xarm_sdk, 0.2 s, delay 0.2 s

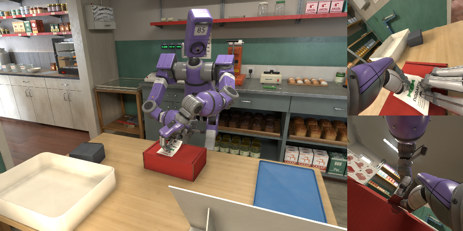R 617 42 108, 89 -13 -44, 43 -7 90, 0, tips 15 40 124, 21 49 125, 5 52 125, -12 46 121. L 679 31 102, -7 -5 -100, -61 79 0, 0, tips 15 -41 124, 21 -51 126, 4 -49 125, -13 -51 122. Base. Camera 1509 365 580, -88 -32 -34, -33 94 -3
right.set_servo_cartesian([617.3, 41.7, 108.4, 116.1, -0.2, 81.5])
right.set_gripper_position(0)
right.move_thumb(15.4, 39.7, 123.6)
right.move_index(20.9, 49.4, 125.2)
right.move_middle(4.5, 51.7, 124.6)
right.move_ring(-12.1, 45.7, 120.8)
left.set_servo_cartesian([678.7, 30.9, 102.3, 179.7, -5.1, -142.5])
left.set_gripper_position(0)
left.move_thumb(15.0, -40.9, 124.3)
left.move_index(21.4, -51.0, 125.8)
left.move_middle(3.8, -49.3, 124.9)
left.move_ring(-12.6, -51.1, 121.6)
base.move(0.0, 0.0, 0.0)

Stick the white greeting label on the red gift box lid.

right.set_servo_cartesian([617.4, 41.7, 108.4, 116.1, -0.2, 81.5])
right.move_thumb(16.8, 55.8, 116.9)
right.move_index(20.4, 45.4, 123.2)
right.move_middle(4.4, 47.7, 122.8)
right.move_ring(-12.1, 44.9, 120.4)
left.set_servo_cartesian([678.3, 31.4, 81.3, 179.9, -5.0, -142.5])
left.move_thumb(16.6, -53.5, 119.8)
left.move_index(20.4, -43.1, 122.8)
left.move_middle(4.3, -46.7, 123.3)
left.move_ring(-12.6, -51.0, 121.6)
base.move(0.0, 0.1, 0.0)
